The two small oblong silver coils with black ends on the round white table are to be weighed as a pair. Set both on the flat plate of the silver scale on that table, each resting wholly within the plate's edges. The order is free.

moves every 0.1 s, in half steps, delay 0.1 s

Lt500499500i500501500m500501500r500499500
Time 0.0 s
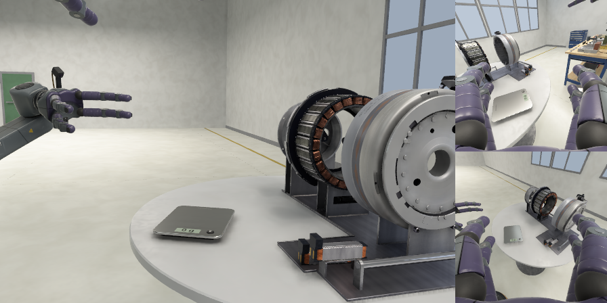C509 R469466374542529586591489459151t522413676i522587676m478587676r478413676e416524250 L421510470588511453452514413152t522588676i522412676m478412676r478588676e323554417

L513502494t500491500i500509500m500509500r500491500
L532506484t500488500i500512500m500512500r500488500
L556510474t500489500i500511500m500511500r500489500
L575516465t500492500i500511500m500511500r500489500
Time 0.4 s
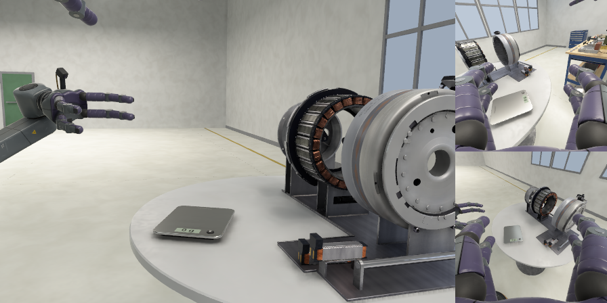C509 R469466374542529586591489459151t522413676i522587676m478587676r478413676e416524250 L428512467587511453452514414133t522576676i522424676m478424676r478576676e325554416

L588518458501498503500t500495500i500511500m500511500r500489500
L592518456501496507500t500495500i500511500m500511500r500489500
L592516456500492512500t500494500i500511500m500511500r500489500e528506491
L592516456502486517500t500493500i500511500m500511500r500489500e528506495
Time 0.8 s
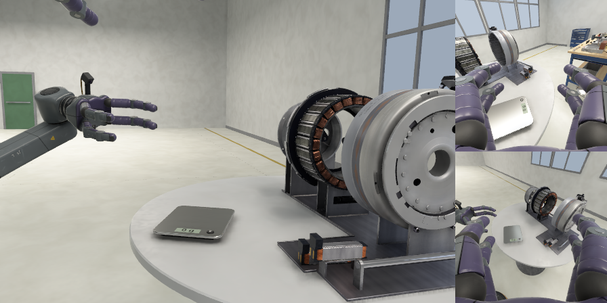C509 R469466374542529586591489459151t522413676i522587676m478587676r478413676e416524250 L448516457588515455453511412113t522568676i522437676m478437676r478563676e331556414

L592518456501484523500t500492500i500511500m500511500r500489500e527508506
L593518454501482526500t500492500i500512500m500512500r500488500e533508514
L592518456503480527500t500491500i500512500m500512500r500488500e544510520
L592518456502480529500t500491500i500512500m500512500r500488500e557512526
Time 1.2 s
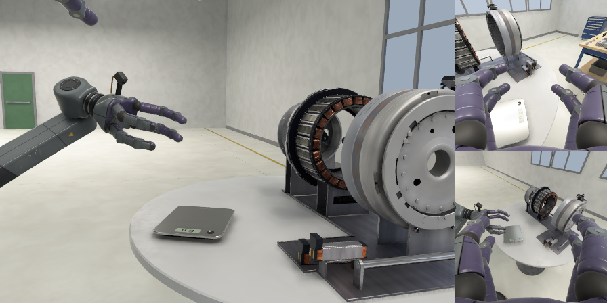C509 R469466374542529586591489459151t522413676i522587676m478587676r478413676e416524250 L468521448589532467463505407088t522558676i522451676m478451676r478549676e339558416

L592518456501480531500t500491500i500512500m500512500r500488500e574510528
L591520458503480532500t500491500i500512500m500512500r500488500e588504523
L591520458503480532500t500489500i500512500m500512500r500488500e594500528
L591520458501480531500t500488500i500506500m500506500r500494500e593494562
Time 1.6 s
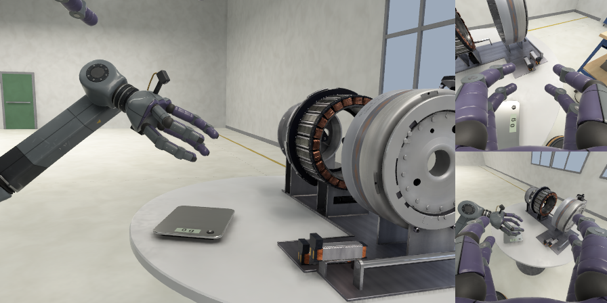C509 R469466374542529586591489459151t522413676i522587676m478587676r478413676e416524250 L489526438583552480477499403062t522546676i522465676m478465676r478535676e357559422

L590520459501480531500t500488500i500506500m500506500r500494500e596486594
L591524462503478532500t500487500i500504500m500504500r500496500e606472600
L590528464503480532500t500496499i500507499m500507499r500493499e613458588
L591528462501480531500t500487496i500522493m500522493r500478493e615444573
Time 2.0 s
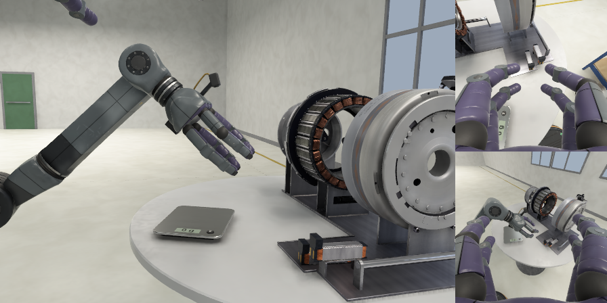C509 R469466374542529586591489459151t522413676i522587676m478587676r478413676e416524250 L508532430570571493493497400041t522532676i522472676m478472676r478528676e380553441

L592530460499482530500t500496499i500505499m500505499r500495499e616434559
L593532463500482528500t500487497i500513496m500513496r500487496e614426542
L591536466501482526500t500502502i500488503m500488503r500512503e608422520
L591540469501484523500e599420499
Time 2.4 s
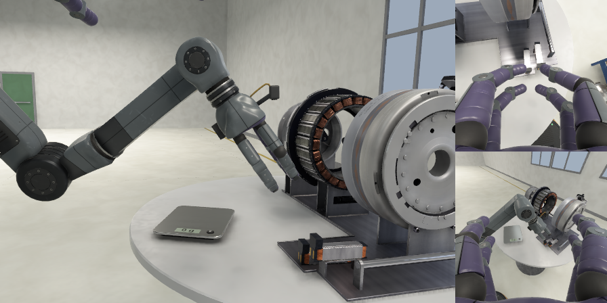C509 R469466374542529586591489459151t522413676i522587676m478587676r478413676e416524250 L528540422554584503508498400020t522522674i522484673m478484673r478516673e405538450

L587546469500486521500t500506502e588420491
L580550472499488518500e576420493
L565550482499492511500e558432496
L545546494e533456503
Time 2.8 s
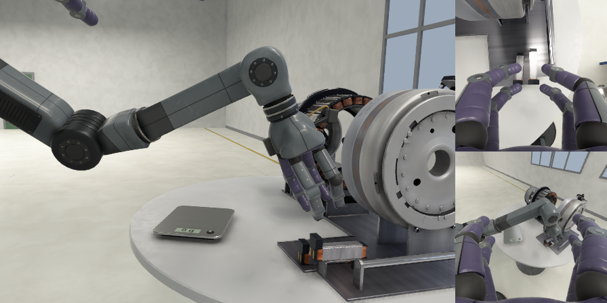C509 R470466374542529586591490459151t522413676i522587676m478587676r478413676e415524250 L545551416541591508517501401037t522528676i522472675m478472675r478528675e422521448

L528534500498500499500e515476506
L511516504e506488510
L502504504e501494510
Le499498506
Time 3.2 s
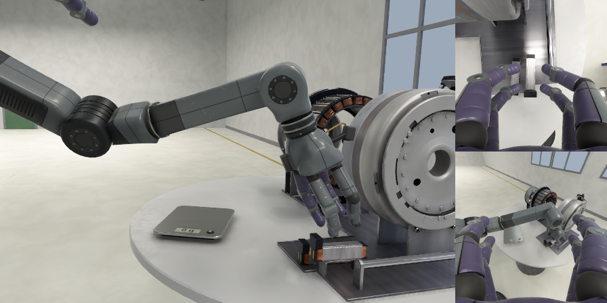C509 R469466374542529586591489459151t522413676i522587676m478587676r478413676e416524250 L549555416541591507517500402037t522528676i522472675m478472675r478528675e424517449

L498502499500500500500
hold
hold
L506516501498500512500e519474490
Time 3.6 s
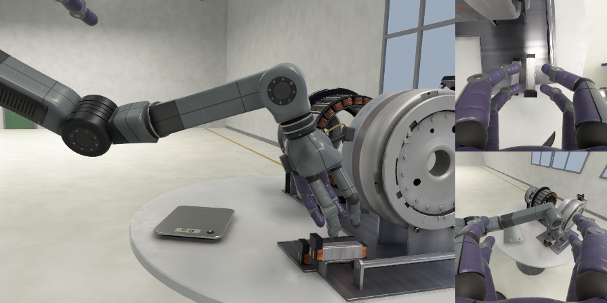C509 R469466374542529586591489459151t522413676i522587676m478587676r478413676e415524250 L549556416541591507517500402037t522528676i522472675m478472675r478528675e424517449

L508534502495500525500e537450480
L508538502496498519500e524460486
L503536499e507484499
L499530502e498496508
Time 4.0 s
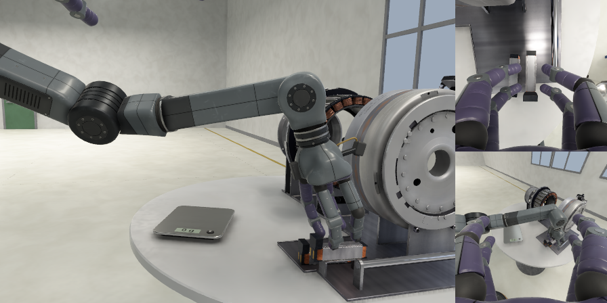C509 R470466374542529586591490459151t522413676i522587676m478587676r478413676e416524250 L550564416530595506518500402037t522528676i522472675m478472675r478528675e430509447

L496524502e497498510
L497518501e498498508
L500514500e500498504
L502510501e498500503
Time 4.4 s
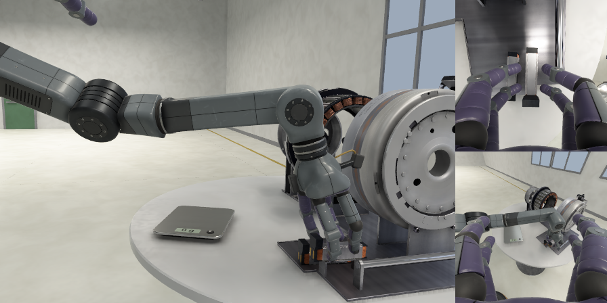C509 R469466374542529586591489459151t522413676i522587676m478587676r478413676e416524250 L550568416530595506518500402037t522528676i522472675m478472675r478528675e430508448

hold
hold
hold
hold
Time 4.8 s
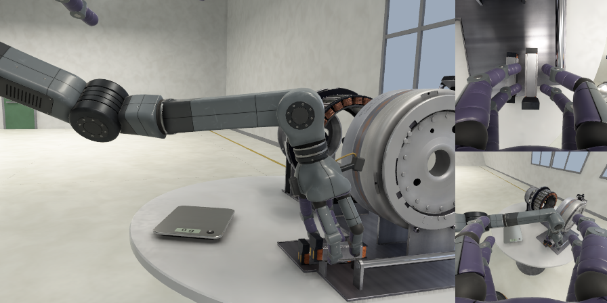C509 R469466374542529586591489459151t522413676i522587676m478587676r478413676e416524250 L550569416530595506518500402037t522528676i522472675m478472675r478528675e429508448

hold
L501498498t500492500i500507500m500507500r500493500
Lt500489500i500511500m500511500r500489500e501490505
Lt500489500i500511500m500511500r500489500
Lt500498499i500504499m500504499r500496499
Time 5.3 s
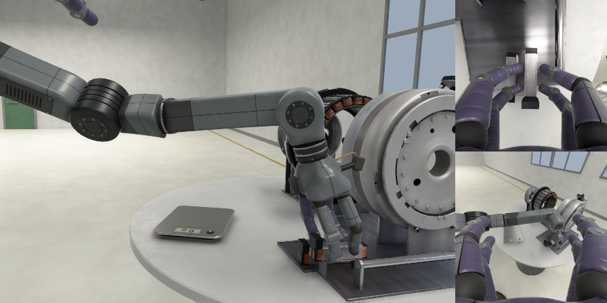C509 R469466374542529586591490459151t522413676i522587676m478587676r478413676e416524250 L550569416530595506518500402022t522520676i522479676m478479676r478521676e430507449

Lt500488494i500518492m500518492r500483492
Lt500476488i500533483m500533483r500468483
L500498500t500471485i500539478m500539478r500461478
hold
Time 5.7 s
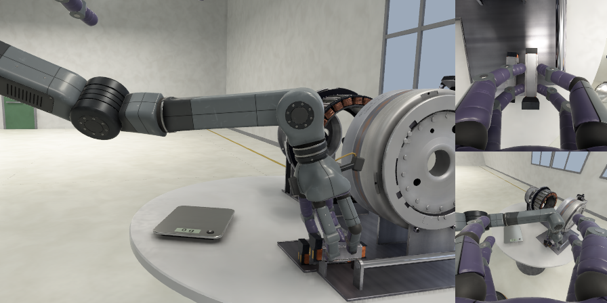C509 R469466374542529586591489459151t522413676i522587676m478587676r478413676e416524250 L550569416530595506518500402018t522518675i522481675m478481675r478518674e430507449

hold
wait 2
L498494499
L498492499
hold
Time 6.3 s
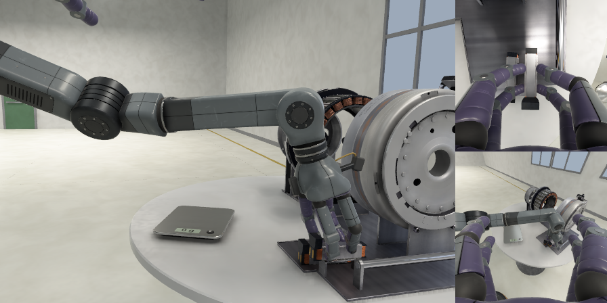C509 R470466374542529586591489459151t522413676i522587676m478587676r478413676e416524250 L550568416530595506518500402018t522518674i522481674m478481674r478518674e430507449

hold
hold
L497486501500500496500
L496470502501500494500
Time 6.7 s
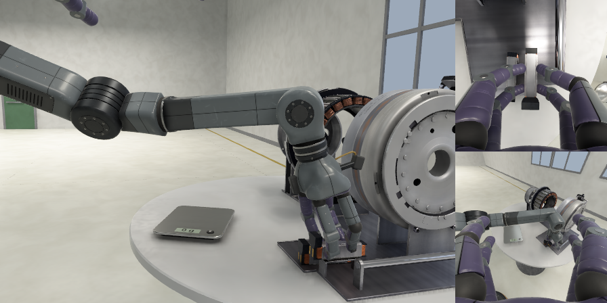C509 R470466374542529586591490459151t522413676i522587676m478587676r478413676e416524250 L550567416531595506518500402018t522518674i522481674m478481674r478518674e429508450

L487452511501500494500
L475442523501502494500
L457458547501504494500
L438480568499506493500e439532583
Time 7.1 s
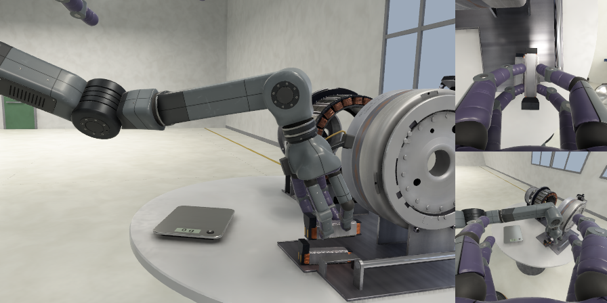C509 R470466374542529586591490460151t522413676i522587676m478587676r478413676e416524250 L545557421537593507517500401018t522518674i522481674m478481674r478518674e424509461

L429494579500508496500
L428498581500510496500
L431498580499510497500
L430500578501512498500
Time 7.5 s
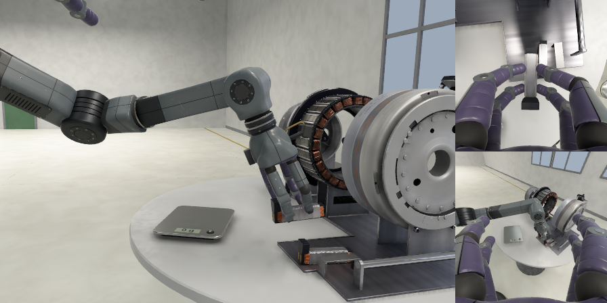C509 R469466374542529586591489460151t522413676i522587676m478587676r478413676e415524250 L530557439541591504510500401018t522517674i522481674m478481674r478518674e407514479

L431498576501512498500e419506565
L430500578500512500500
L430500578499512502500
L431498580499512502500
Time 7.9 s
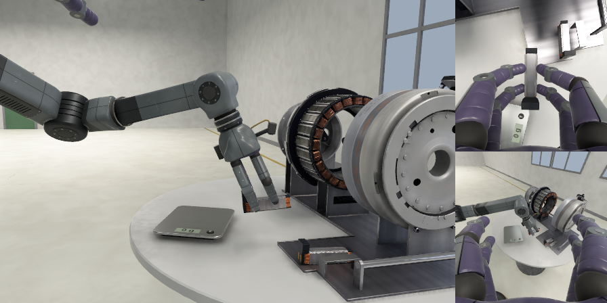C509 R469466374542529586591490460151t522413676i522587676m478587676r478413676e416524250 L515557455542591501501500400018t522517674i522481674m478481674r478518674e389514493

L431498580499512502500
L432498579499512502500
L433498577500512504500
L432498579500512504500
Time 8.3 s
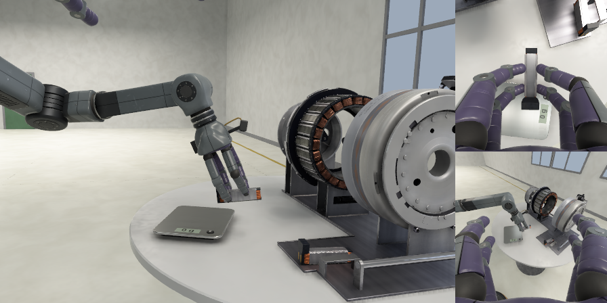C509 R469466374542529586591489460151t522413676i522587676m478587676r478413676e416524250 L500557473541591497491500400018t522517674i522481674m478481674r478518674e371507503

L432498579500510504500
L433502577501508505500
L437518570501508507500
L445538561501506507500
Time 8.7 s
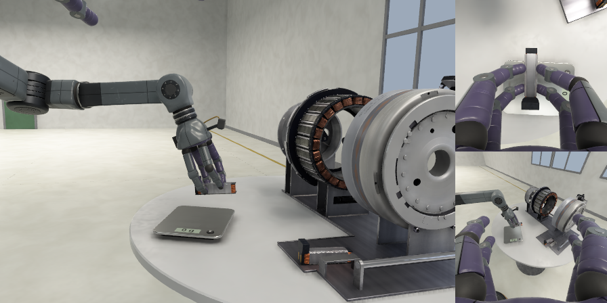C509 R469466374542529586591489460151t522413676i522587676m478587676r478413676e416524250 L485559489537593494484500401018t522517674i522481674m478481674r478518674e356497509

L464542544501502507500
L478538527501500507500
L490522513502500508500
L496508502502500508500
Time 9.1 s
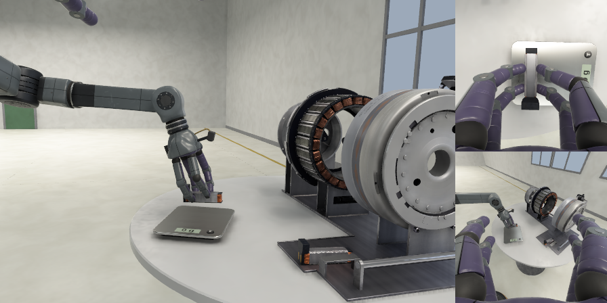C509 R469466374542529586591489459151t522413676i522587676m478587676r478413676e416524250 L479567496532594494483500401018t522517674i522481674m478481674r478518674e353496510

hold
hold
hold
hold
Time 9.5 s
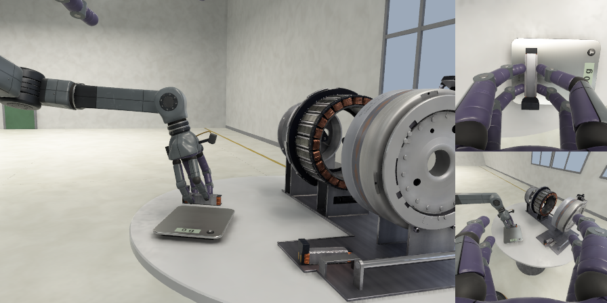C509 R469466374542529586591489460151t522413676i522587676m478587676r478413676e416524250 L479567496530595495483500401018t522517674i522481674m478481674r478518674e354497509

hold
hold
L500498500
L500500500i500539478r500463480
hold
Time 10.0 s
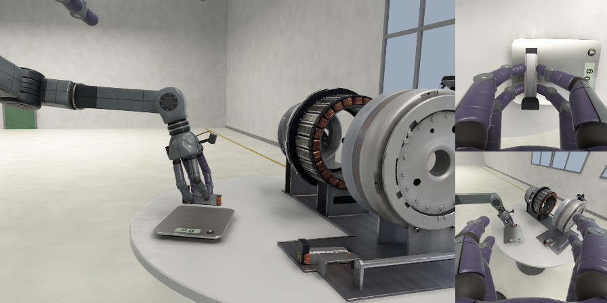C509 R469466374542529586591489459151t522413676i522587676m478587676r478413676e416524250 L479567496530595495483500401018t522517674i522481674m478481674r478518674e354497509

hold
hold
L501510498
L502522497
L500522496
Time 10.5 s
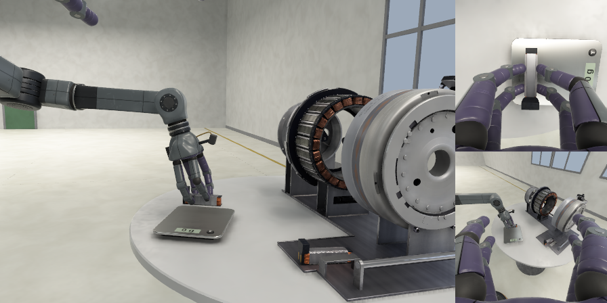C509 R469466374542529586591489459151t522413676i522587676m478587676r478413676e416524250 L479569496530595495483500401018t522517674i522481674m478481674r478518674e354498509

L501516498
L500512500
L498506499
hold
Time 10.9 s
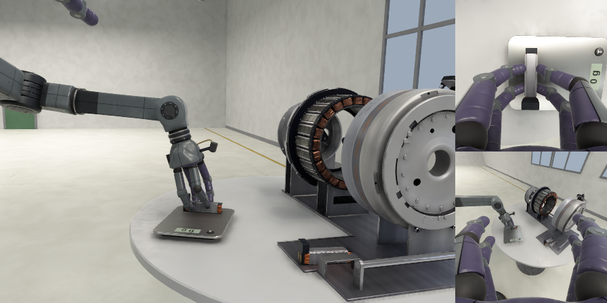C509 R469466374542529586591489459151t522413676i522587676m478587676r478413676e416524250 L480573495530595495483500401018t522517674i522481674m478481674r478518674e354499509

hold
L500500500
Lt500480490i500530485m500530485r500471486
Lt500493497i500511496m500511496r500490496
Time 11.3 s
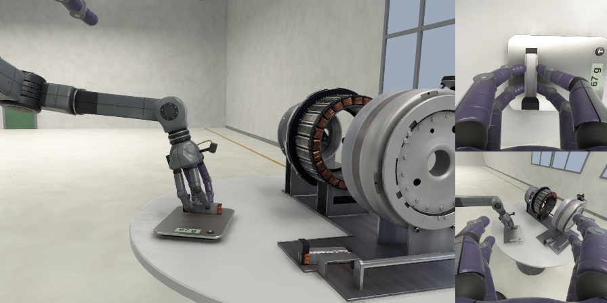C509 R469466374542529586591489459151t522413676i522587676m478587676r478413676e416524250 L480573495530595495483500401018t522518674i522481674m478481674r478518674e355499509

Lt500501500i500499500m500499500r500501500
Lt500502500i500498500m500498500r500502500
L500502500t500503500i500497500m500497500r500502500
Lt500503500i500497500m500497500r500503500
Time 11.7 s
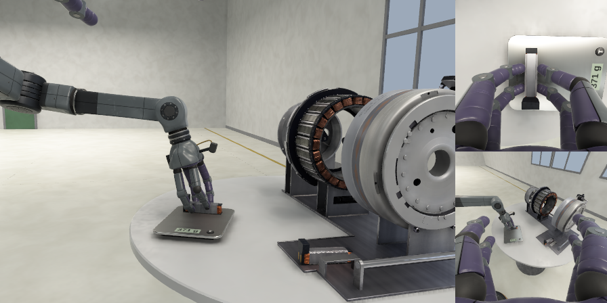C509 R469466374542529586591489459151t522413676i522587676m478587676r478413676e416524250 L480573495530595495483500401023t522520675i522479675m478479675r478520675e355499509

Lt500508501i500492501m500492501r500509501
Lm500490501r500511501
Lt500506501m500489502r500511502
Lm500491501r500509501
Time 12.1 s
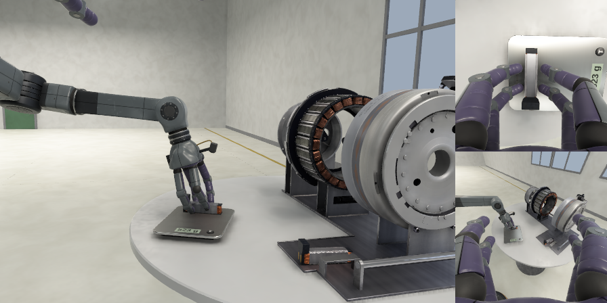C509 R469466374542529586591489459151t522413676i522587676m478587676r478413676e416524250 L480573495530595495483500401037t522528676i522472676m478472675r478528675e355499509

L498500499
L495486501499500497500i500499500m500495501r500505501
L490466501499500495500m500498501
L489438499499500495500m500503500r500497500
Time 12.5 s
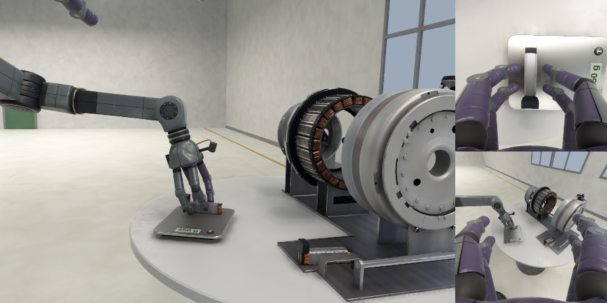C509 R470466374542529586591490459151t522413676i522587676m478587676r478413676e416524250 L479571496532595495483500401040t522530676i522471676m478465676r478535676e352496510

L495422493499498495500m500505500r500495500
L519430471499496495500
L544450447499496493500
L563474430499494493500
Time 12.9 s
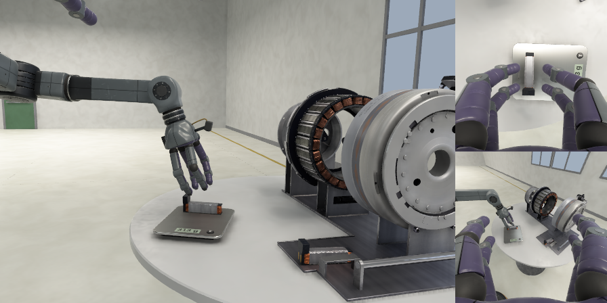C509 R469465374542529586591489459151t522413676i522587676m478587676r478413676e416524250 L481556491536593495485500401041t522530676i522470676m478469676r478531676e354495510

L569492424499490493500
L570500422499490493500e571558472
L568500421499490493500
L566498420501488494500
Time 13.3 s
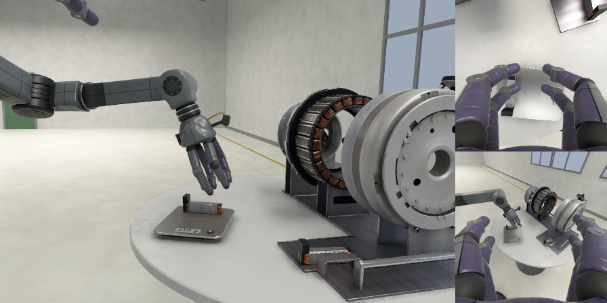C509 R470466374542529586591489459151t522413676i522587676m478587676r478413676e416524250 L496554475541591496492500400041t522530676i522470676m478470676r478530676e369507504

L566498420501488494500
L568500421500490496500
L570500422500490496500
L570500422500488496500
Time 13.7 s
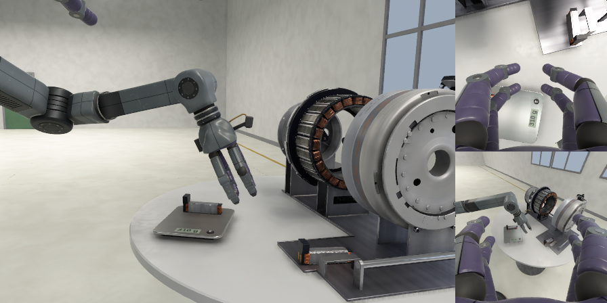C509 R469466374542529586591489459151t522413676i522587676m478587676r478413676e416524250 L511554458544590500500500400041t522530676i522470676m478470676r478530676e387513495

L568500421500488496500
L566500420501490498500e577514438
L565502422501492498500e575508432
L565512427500494500500e567504435
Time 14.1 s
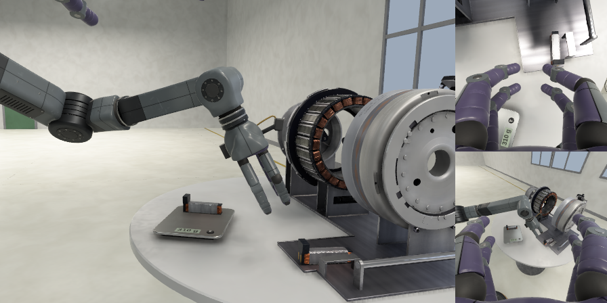C509 R469466374542529586591489459151t522413676i522587676m478587676r478413676e416524250 L526554440545589504509500400041t522530676i522470676m478470676r478530676e404516481

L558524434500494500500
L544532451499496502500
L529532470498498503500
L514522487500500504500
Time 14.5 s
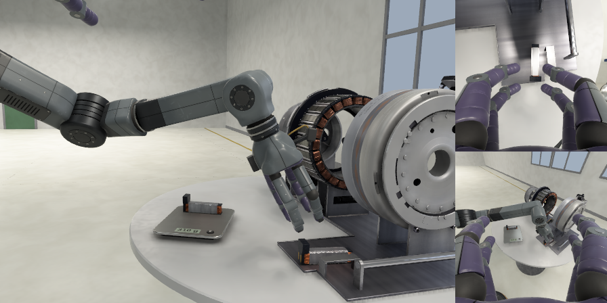C509 R470466374542529586591490459151t522413676i522587676m478587676r478413676e416524250 L538559427543590506512500401041t522530676i522470676m478470676r478530676e415515469

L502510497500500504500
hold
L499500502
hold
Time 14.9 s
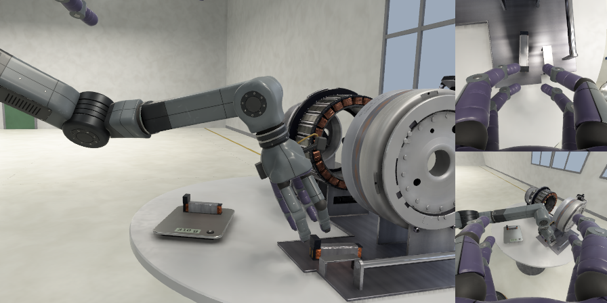C509 R469466374542529586591489459151t522413676i522587676m478587676r478413676e416524250 L539561426541591505513500401041t522530676i522470676m478470676r478530676e416515468

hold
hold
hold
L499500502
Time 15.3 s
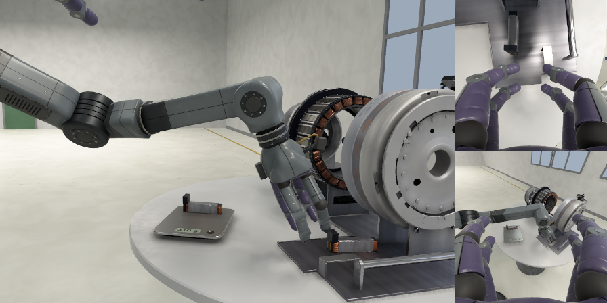C509 R469466374542529586591489459151t522413676i522587676m478587676r478413676e416524250 L539562426541591505513500401041t522530676i522470676m478470676r478530676e416515468

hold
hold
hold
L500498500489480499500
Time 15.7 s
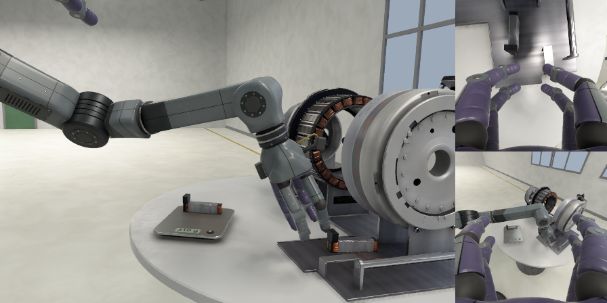C509 R469466374542529586591489459151t522413676i522587676m478587676r478413676e416524250 L539562426541591505513500401041t522530676i522470676m478470676r478530676e416515468

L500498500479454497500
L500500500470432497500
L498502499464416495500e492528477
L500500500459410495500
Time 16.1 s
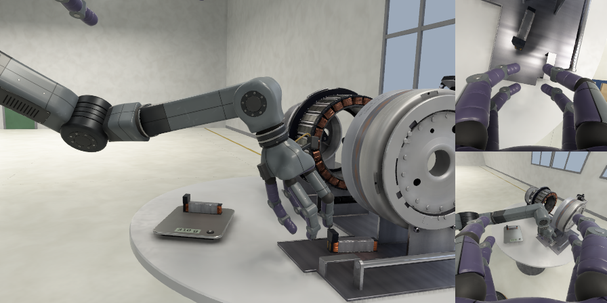C509 R469466374542529586591489459151t522413676i522587676m478587676r478413676e416524250 L539561427541591505557479421041t522530676i522470676m478470676r478530676e415519465

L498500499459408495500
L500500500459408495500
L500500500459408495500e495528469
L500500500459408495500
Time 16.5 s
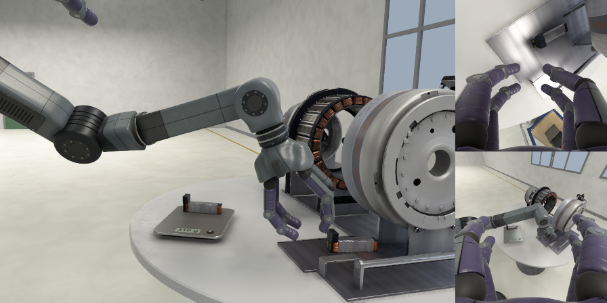C509 R469466374542529586591489459151t522413676i522587676m478587676r478413676e416524250 L539562427541591504590460486041t522530676i522470676m478470676r478530676e414525459

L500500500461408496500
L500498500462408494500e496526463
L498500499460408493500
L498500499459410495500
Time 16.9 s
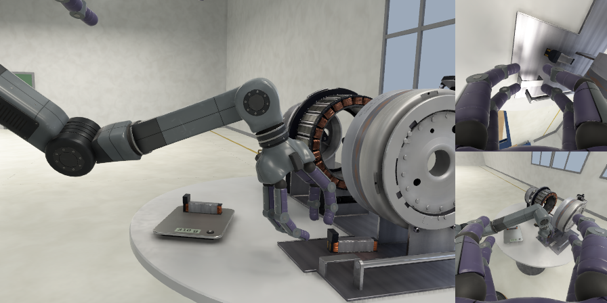C509 R469466374542529586591489459151t522413676i522587676m478587676r478413676e416524250 L539562426541591505572464559041t522530676i522470676m478470676r478530676e413531452

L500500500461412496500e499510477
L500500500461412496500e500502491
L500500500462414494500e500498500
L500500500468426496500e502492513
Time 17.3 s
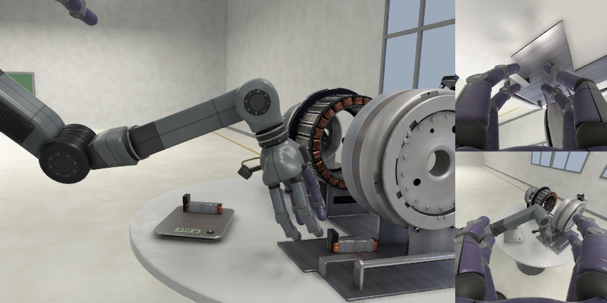C509 R469466374542529586591490459151t522413676i522587676m478587676r478413676e415524250 L539562426541591505516487598041t522530676i522470676m478470676r478530676e412532449

L500498500474442497500e506484526
L511494513485466498500e512474532
L525492526494488499500e519464531
L542494543e526450535
